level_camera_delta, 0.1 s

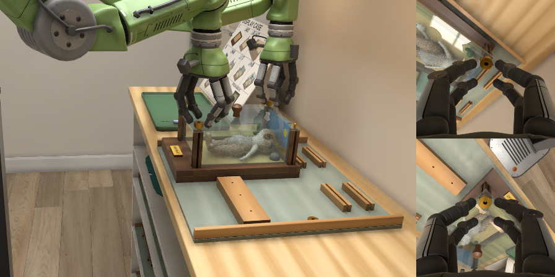R 11 312 989, 3 100 4, -87 0 48, 27, tips 19 -22 147, 18 22 147, -18 21 147, -18 -21 146. L 185 311 1171, 4 100 -4, 65 0 76, 28, tips 18 22 146, 18 -22 147, -18 -21 147, -18 21 147. Base. Camera 455, 2 34 94, 100 -7 0

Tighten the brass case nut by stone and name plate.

R492499503500445500500i500500500m500500500r500500500 L504500508500444500501t500500500i500500500m500500499r500500500 B500500500
